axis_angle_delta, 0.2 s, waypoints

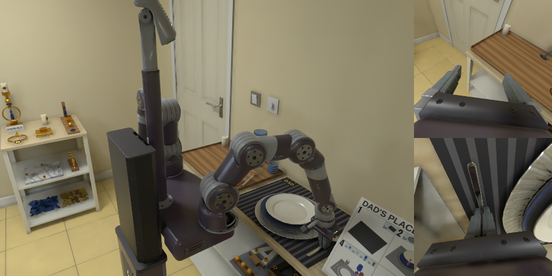R 485 -310 822, 23 1 -97, 3 100 1, 7. L 220 527 946, 73 45 -51, 55 -84 3, 94. Base. Camera -394 -835 1674, 49 77 -40, 84 -54 0

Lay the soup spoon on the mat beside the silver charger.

right position: -0.1 0.1 -0.3; rotation: 0.55 -0.83 -0.14 0.1; gripper: 0.0
left position: 0.0 0.0 0.0; rotation: -0.79 0.59 0.13 0.1
base: 0.0 0.0 0.0
